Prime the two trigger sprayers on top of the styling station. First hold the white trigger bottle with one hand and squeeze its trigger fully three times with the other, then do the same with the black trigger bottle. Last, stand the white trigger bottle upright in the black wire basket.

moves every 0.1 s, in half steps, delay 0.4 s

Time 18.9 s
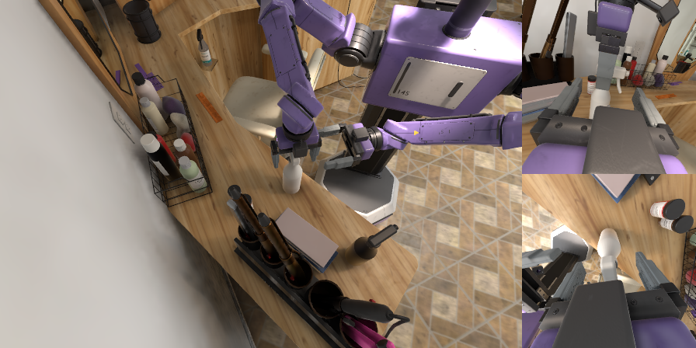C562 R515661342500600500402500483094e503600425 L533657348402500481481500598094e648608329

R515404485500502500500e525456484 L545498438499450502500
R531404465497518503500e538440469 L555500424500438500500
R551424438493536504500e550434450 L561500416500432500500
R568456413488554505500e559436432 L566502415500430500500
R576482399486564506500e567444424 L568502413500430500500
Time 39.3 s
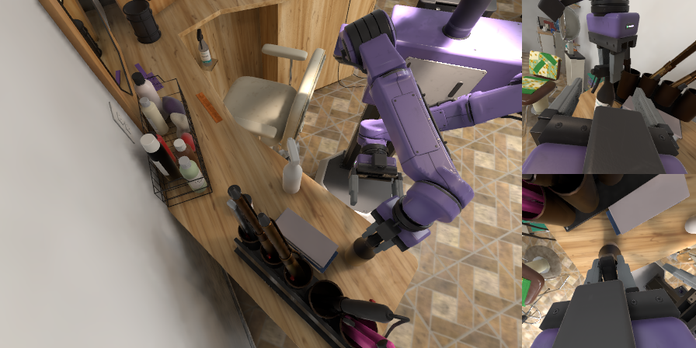C562 R558661285478597487450500586059e552593373 L563657306484500401401500516094e634603344

hold
hold
R499488502 L510498501500502500500
R497464503 L525496499500508500500
R495432509 L551492498500514500500e552472471
R492404514500498500500 L574488496500522500500
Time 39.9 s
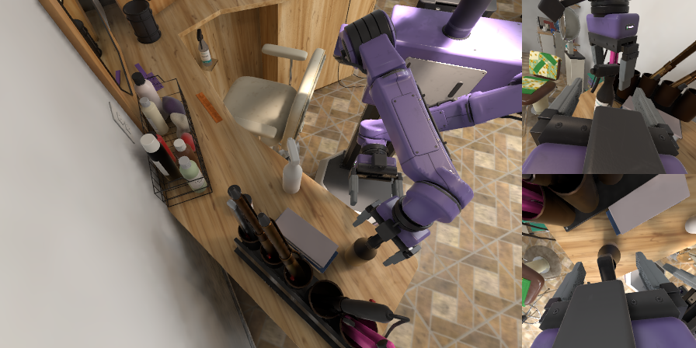C562 R558661285478597487450500586094e552593373 L563657306484500401401500516094e634603344

R477398529498486501500e475458545 L593486493500526500500
R458418554493468504500e438448578 L602486494500530500500
R436448578490450506500 L604484494498530499500
R423474595488438507500 L596484498498530499500
R420488600488432507500 L584486499500526500500
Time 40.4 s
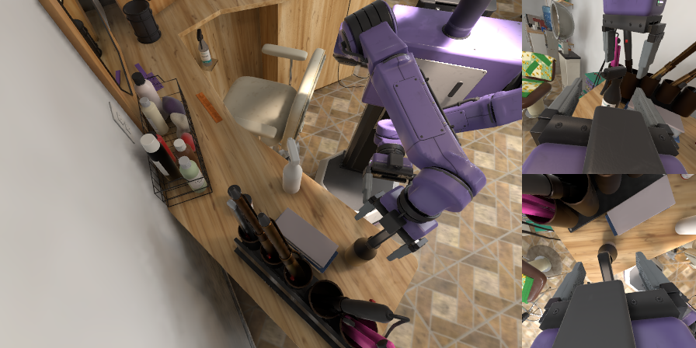C562 R556647288478596486448501585094e551588378 L575656305472500404404500528094e646596338

R423498603488430507500e365514640 L566492500500520500500
R425500601488430507500 L544496498500512500500
R425502601488430507500e362584635 L521498498
R424502601488428505500e364626628
R424502601488428505500e376662614
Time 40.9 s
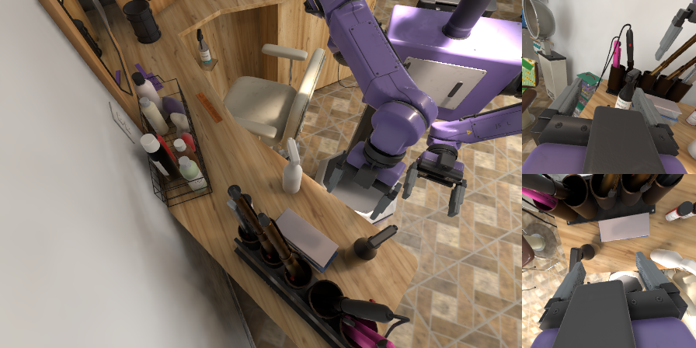C562 R540639307484593467416504554094e526581405 L595653304452500412412500548094e672588335

R427508598488434507500e403678601
R430522592490444507500e438668588
R443534575492460506500
R460542553497478503500
R477538531500490500500
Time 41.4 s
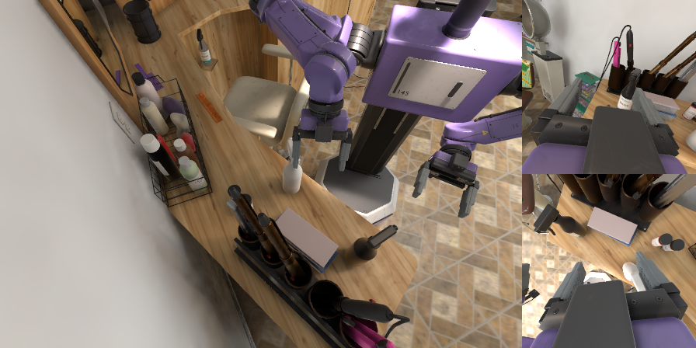C562 R524639329502588453400503501094e498609433 L597652304450500413413500550094e676587335

R490526514
R497512503
R500504500502500501500
hold
hold
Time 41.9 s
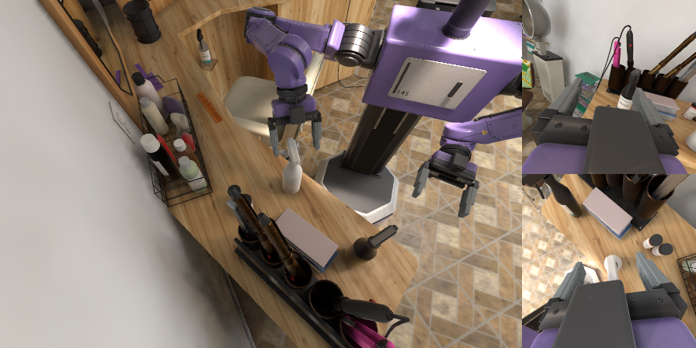C562 R516646341509586450402500482094e494630444 L597652304450500413413500550094e676588335

R500502500
R500506500
R502510501
R502514501
R499514502
R499514502
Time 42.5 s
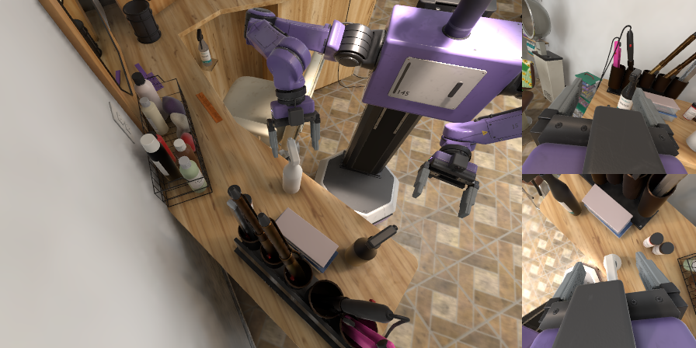C562 R516647341509587451402500482094e494630444 L597652304450500413413500550094e676588335

R499514502
R502514501
R502514501
R502514501
R500514500
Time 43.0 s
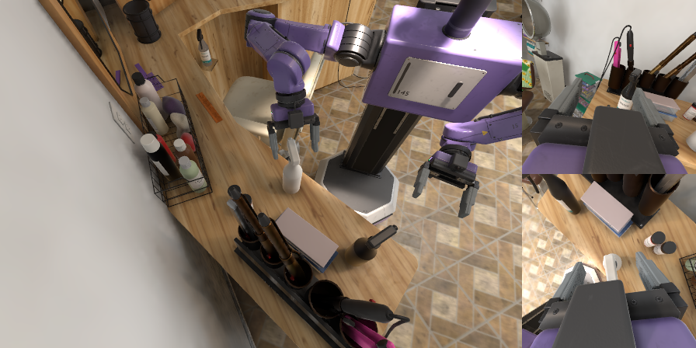C562 R516650341509587451402500482094e493632445 L597652304450500413413500550094e676588335

R500514500
R499514502
R501514502
R501514502
R502512501
